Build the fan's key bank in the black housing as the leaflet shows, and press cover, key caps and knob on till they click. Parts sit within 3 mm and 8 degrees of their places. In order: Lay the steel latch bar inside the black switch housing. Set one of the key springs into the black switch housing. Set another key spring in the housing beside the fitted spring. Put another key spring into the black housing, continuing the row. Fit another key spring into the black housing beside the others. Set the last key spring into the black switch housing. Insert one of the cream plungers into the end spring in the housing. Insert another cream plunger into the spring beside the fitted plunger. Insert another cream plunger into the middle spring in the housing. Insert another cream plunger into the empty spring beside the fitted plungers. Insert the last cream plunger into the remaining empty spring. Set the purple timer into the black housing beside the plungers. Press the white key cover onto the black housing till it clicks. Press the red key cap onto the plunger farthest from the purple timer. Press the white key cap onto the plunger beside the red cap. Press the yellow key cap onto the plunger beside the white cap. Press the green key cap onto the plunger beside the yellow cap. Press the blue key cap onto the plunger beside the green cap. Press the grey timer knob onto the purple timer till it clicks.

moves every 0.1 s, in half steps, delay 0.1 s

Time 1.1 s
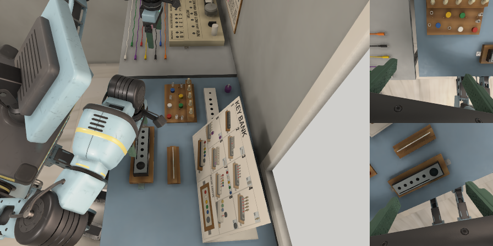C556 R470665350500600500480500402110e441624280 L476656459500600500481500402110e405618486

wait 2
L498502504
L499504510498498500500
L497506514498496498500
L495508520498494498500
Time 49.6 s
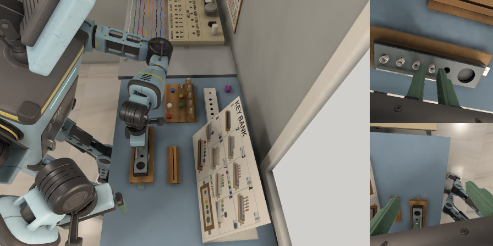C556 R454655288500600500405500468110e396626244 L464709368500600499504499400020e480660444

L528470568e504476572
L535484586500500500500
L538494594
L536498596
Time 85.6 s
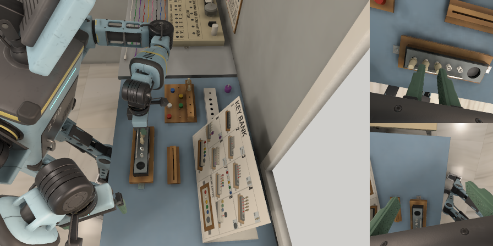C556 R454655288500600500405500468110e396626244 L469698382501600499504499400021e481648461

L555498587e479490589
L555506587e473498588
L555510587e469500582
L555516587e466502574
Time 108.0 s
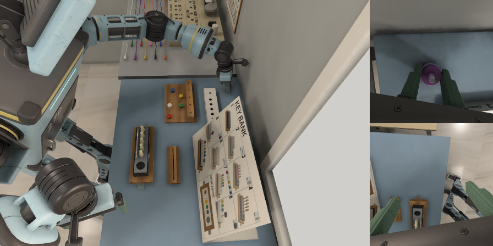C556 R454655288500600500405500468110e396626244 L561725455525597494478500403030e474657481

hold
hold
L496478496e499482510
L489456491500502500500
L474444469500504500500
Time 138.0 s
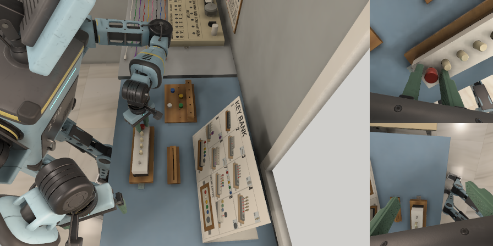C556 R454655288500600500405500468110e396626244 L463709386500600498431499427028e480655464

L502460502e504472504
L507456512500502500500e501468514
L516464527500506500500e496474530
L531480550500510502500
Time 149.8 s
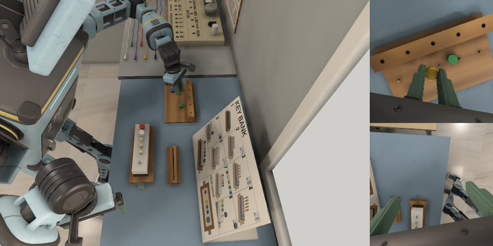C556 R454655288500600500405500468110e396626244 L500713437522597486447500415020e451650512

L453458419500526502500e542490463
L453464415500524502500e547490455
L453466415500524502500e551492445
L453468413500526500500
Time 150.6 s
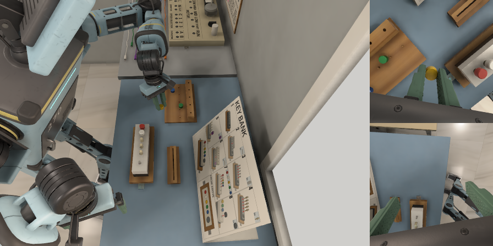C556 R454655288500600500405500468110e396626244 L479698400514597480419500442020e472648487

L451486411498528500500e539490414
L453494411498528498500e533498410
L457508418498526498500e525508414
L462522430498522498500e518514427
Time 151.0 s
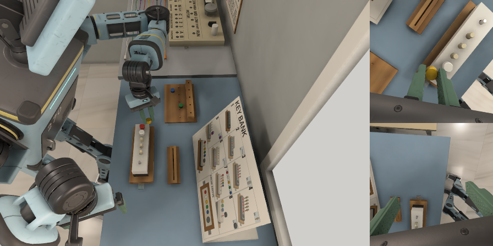C556 R454655288500600500405500468110e396626244 L468695380510597476408500460020e480648467

L475532455498516500500
L489536481498510500500
L498524496500506500500
L500508500
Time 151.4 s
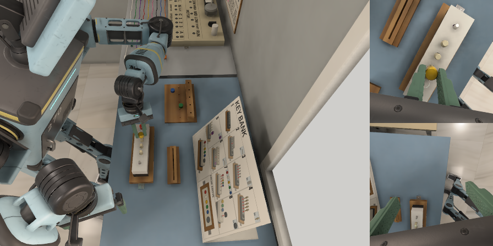C556 R454655288500600500405500468110e396626244 L463702372508596475404500471020e481652461

hold
hold
L500504500
L500510498
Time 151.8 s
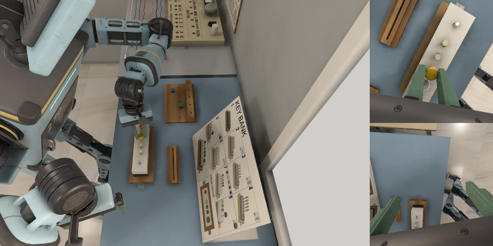C556 R454655288500600500405500468110e396626244 L464703372508596475404501471020e481652461

L500512498
L500512500
L500512500
L500512500
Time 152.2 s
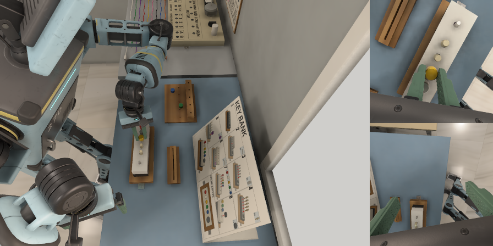C556 R454655288500600500405500468110e396626244 L463705372508596475404500471020e480653461

L500508500
hold
hold
L500508500
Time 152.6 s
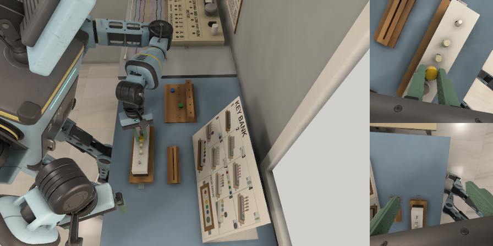C556 R454655288500600500405500468110e396626244 L463707372508596475404500471020e480654461

L500516500
L500520500
L500524498500500500500
L500524500
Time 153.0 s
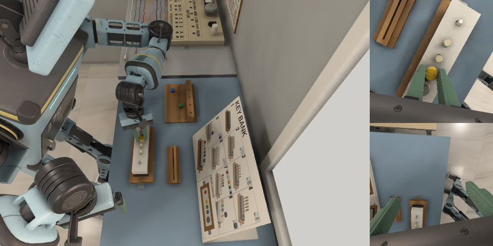C556 R453655288501600500405500468110e396626244 L463708372509596474404501472020e480655461

hold
L500518500
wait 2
L500512500
L500506500502500502510
L500504500502500502509
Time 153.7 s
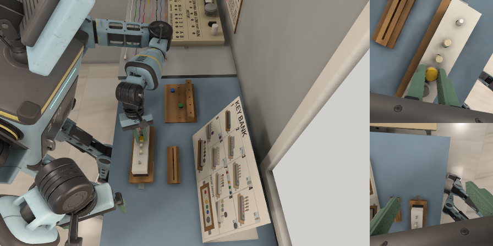C556 R454655288500600500405500468110e396626244 L463708372508596474404501471022e480655461

hold
hold
L500496500
L500476500
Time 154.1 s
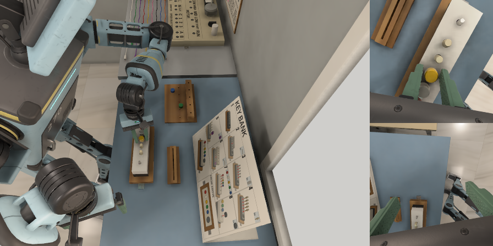C556 R454655288500600500405500468110e396626244 L463708372508596475404500471028e480655461

L502456502
L511452515498494498500
L524460533496486496500
L544478558492480494500e482484575
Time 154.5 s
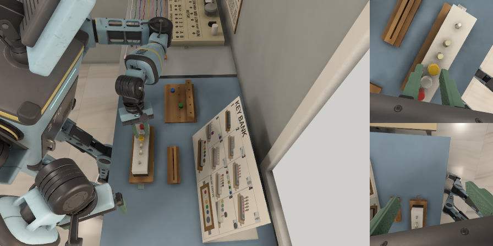C556 R454655288500600500405500468110e396626244 L466699375511596474406501466028e480651465

L557498577492478494500e470496602
L561512588490478495500e456506609
L560524591490476495500e446512609
L559532589492476494500e442514598
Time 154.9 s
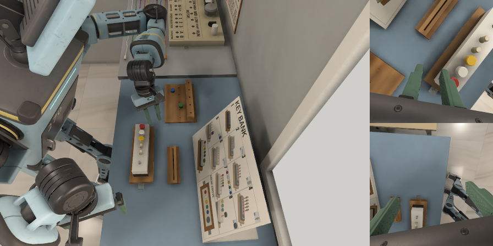C556 R454655288500600500405500468110e396626244 L479701393520593469413502450028e471651488

L557538587492478494500e437514590
L555542585490478495500e435512580
L555544585490478493500e436508568
L557542583492478492500
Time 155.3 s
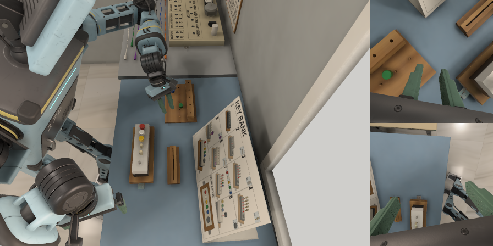C556 R454655288500600500405500468110e396626244 L492710412529590466423501436028e457653506

L555540581492480494500
L544532565494484494500
L533522546496488496500
L517510523
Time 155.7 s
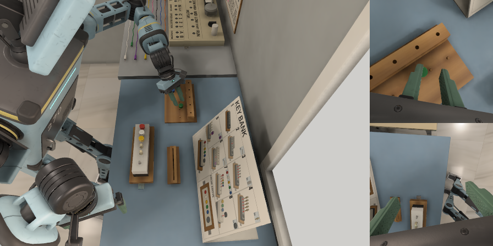C556 R454655288500600500405500468110e396626244 L501717427536587466431500427028e447654514

hold
L500500500
hold
L500502498
L500514498
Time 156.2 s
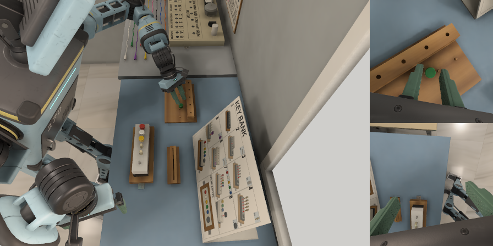C556 R454655288500600500405500468110e396626244 L502717427537587466432500427028e447654514

L500528496
L500532498
L500526500
L500518500
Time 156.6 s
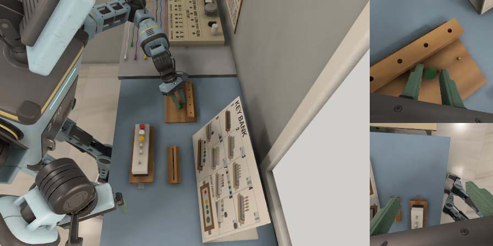C556 R454655288500600500405500468110e396626244 L502723427537587466432500427028e448656513

L500512500
L500506500
hold
hold
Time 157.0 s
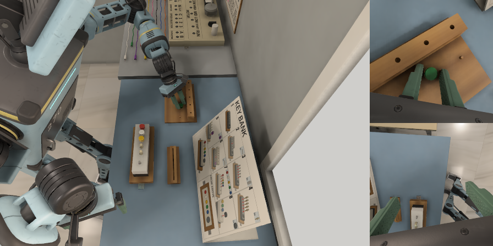C556 R454655288500600500405500468110e396626244 L502725427537587466432500427028e448657513

L500500500500500500472
hold
hold
hold
hold
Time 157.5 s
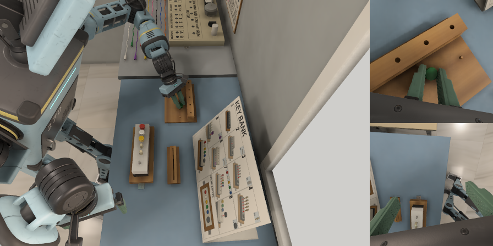C556 R454655288500600500405500468110e396626244 L502725427537587466432500427019e448657513

hold
L500478500
L498454498
L489440485500508500500e504474502
L478438465502518502500
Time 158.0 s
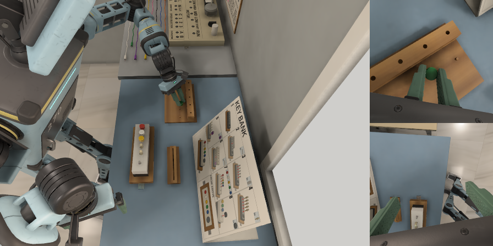C556 R454655288500600500405500468110e396626244 L502718426536587466431500428019e447656513

L464442442502526504500
L451450425502528504500
L447456415502530502500
L445462413500530502500e551492453
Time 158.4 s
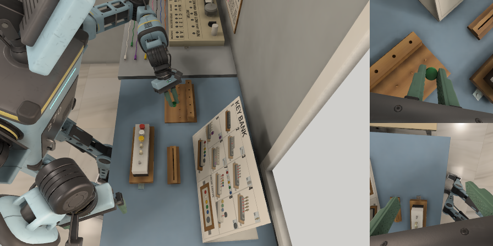C556 R454655288500600500405500468110e396626244 L492705411527588460417500444019e456652507

L445464413500530502500
L445466413500530502500
L444470409498530500500
L446476409498530500500
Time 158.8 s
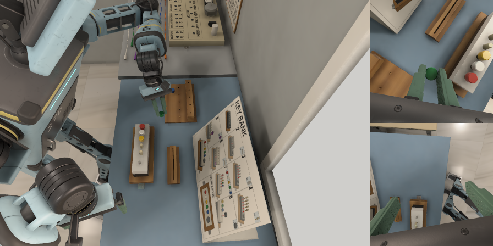C556 R454655288500600500405500468110e396626244 L479698391516588455406499465019e468651494

L446480407498530500500e547496417
L446488407498530498500e543496413
L451502415496528498500
L460518426496526498500
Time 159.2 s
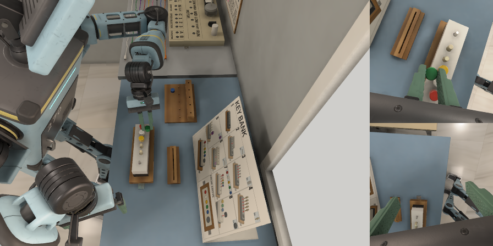C556 R454655288500600500405500468110e396626244 L469695374508587452401500484019e475650479

L473530454496520498500
L487536479498512498500
L496524494
hold
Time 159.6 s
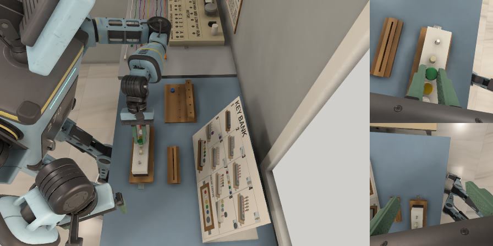C556 R454655288500600500405500468110e396626244 L464702365502586450400501497019e478656469

L500502500
hold
hold
L500504500
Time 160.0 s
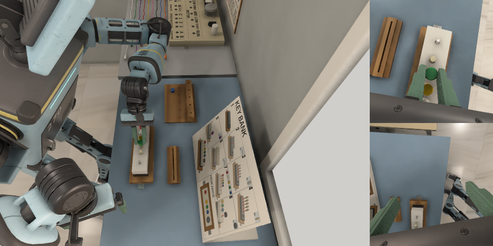C556 R454655288500600500405500468110e396626244 L464702365503586450400501497019e478656469

L498508500
L498512500
L500512500
L502512500
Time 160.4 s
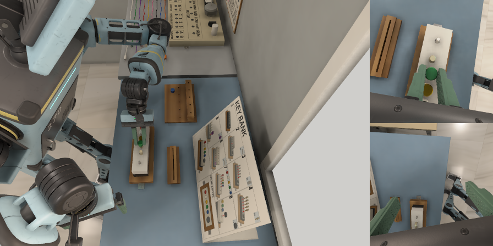C556 R454655288500600500405500468110e396626244 L463704365502586450400501497019e478658469

L500512500
L500508500
hold
hold
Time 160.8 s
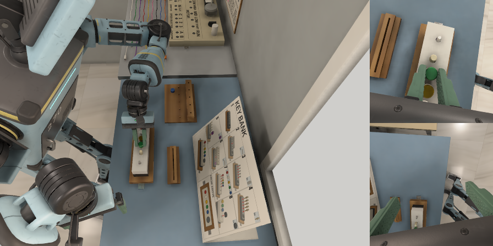C556 R454655288500600500405500468110e396626244 L463706365502586450400501497019e478659469

L500508500
L500516500
L500518502
L500522502
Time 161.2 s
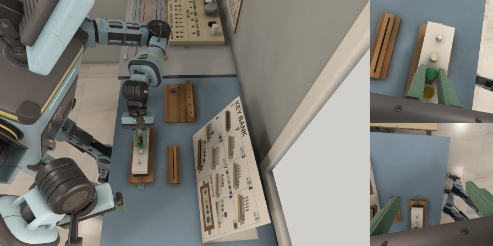C556 R454655288501600500405500468110e396626244 L463706365503586449400501497019e477659469

L500524500502500502500
hold
hold
hold
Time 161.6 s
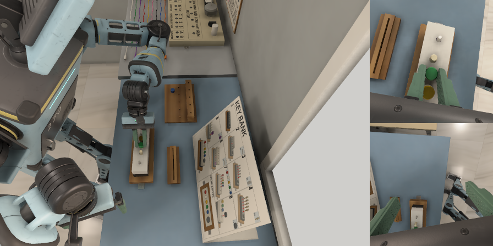C556 R453655288500600500405500468110e396626244 L463707364503585448400501497019e477660470

L500512502
L500506502504500502510
L500506502504500502509
hold
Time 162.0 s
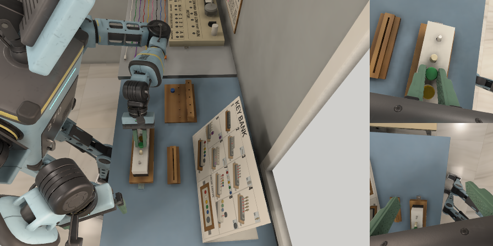C556 R454655288500600500405500468110e396626244 L464708365502586449400500497028e477660469

hold
L500494500e502492498
L500476498e506478498
L500460502
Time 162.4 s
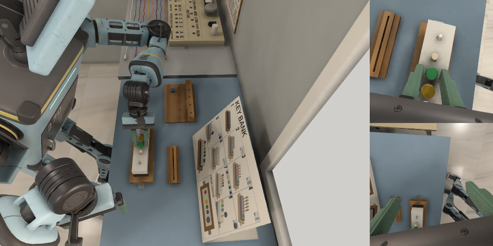C556 R454655288500600500405500468110e396626244 L464705365502586450400500497028e478658469

L503454516504500500500
L508460536508500500500
L518476565512500501500
L527490591516500501500
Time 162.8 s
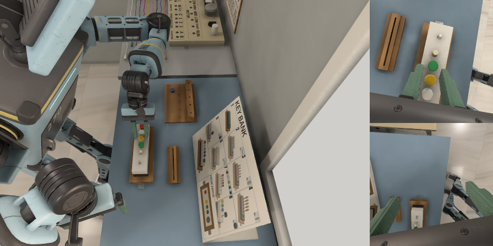C556 R454655288500600500405500468110e396626244 L466697373502589455400501497028e477651475

L530502602518500501500e471476578
L530510604518500503500e465482578
L530518604518500503500e460488574
L530520602516500501500e456490571
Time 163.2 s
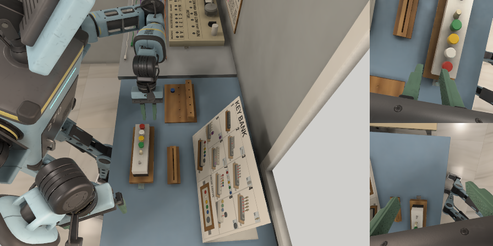C556 R454655288500600500405500468110e396626244 L473699396501594467400500497028e469647492

L532524602518500501500e458494561
L532528600518500501500e459498551
L534534598518500501500e459502549
L536538596518498501500e462500540
